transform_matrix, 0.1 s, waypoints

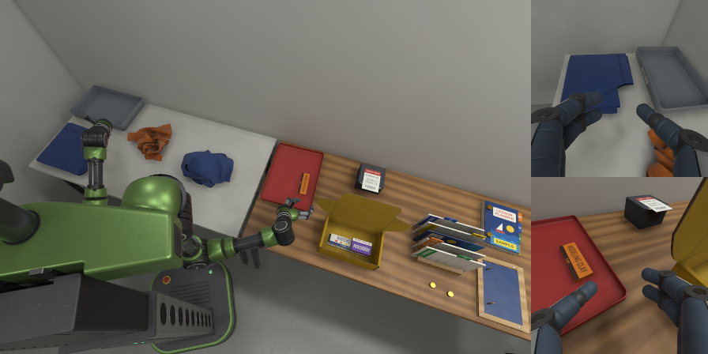R 237 -673 96, 41 -75 -52, -82 -55 17, 53, tips 0 -35 145, 12 34 146, -12 35 147. L 721 220 237, 53 63 -58, 77 -64 0, 40, tips 0 29 145, 12 -28 147, -12 -28 147. Base. Camera -215 -432 1228, 48 -8 -87, -17 -98 -1
right matrix: 0.412 -0.815 0.407 0.237 -0.352 -0.554 -0.754 -0.673 0.840 0.168 -0.515 0.096; gripper: 0.053; thumb: 0.000 -0.035 0.145; index: 0.012 0.034 0.146; middle: -0.012 0.035 0.147
left matrix: 0.371 0.766 0.525 0.721 0.442 -0.643 0.625 0.220 0.817 0.000 -0.577 0.237; gripper: 0.040; thumb: 0.000 0.029 0.145; index: 0.012 -0.028 0.147; middle: -0.012 -0.028 0.147
base: 0.000 0.000 0.000

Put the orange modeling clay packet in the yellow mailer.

right matrix: 0.492 -0.621 0.610 0.315 -0.207 -0.764 -0.611 -0.688 0.846 0.174 -0.505 0.076; thumb: 0.000 -0.036 0.145; index: 0.012 0.035 0.146
left matrix: 0.378 0.760 0.529 0.721 0.428 -0.650 0.627 0.219 0.821 -0.011 -0.571 0.237; thumb: 0.000 0.029 0.146; index: 0.012 -0.028 0.146; middle: -0.012 -0.028 0.146
